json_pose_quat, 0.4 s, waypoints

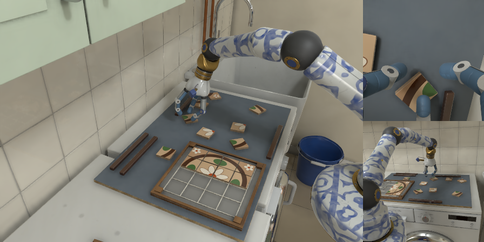R 694 -89 67, 24 19 -95, 92 -37 15, 43, tips 0 -30 147, 25 15 146, -25 15 146. Base. Camera 307 768 651, 36 -75 -55, -90 -44 2
{"arm": {"position": [0.694, -0.089, 0.067], "rotation": [0.012, -0.813, -0.561, -0.155], "gripper": 0.043, "thumb": [0.000, -0.030, 0.147], "index": [0.025, 0.015, 0.146], "middle": [-0.025, 0.015, 0.146]}, "base": [0.000, 0.000, 0.000]}

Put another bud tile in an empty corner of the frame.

{"arm": {"position": [0.712, -0.117, 0.050], "rotation": [0.021, -0.785, -0.600, -0.152], "gripper": 0.058, "thumb": [0.000, -0.037, 0.147], "index": [0.032, 0.018, 0.146], "middle": [-0.032, 0.018, 0.146]}}
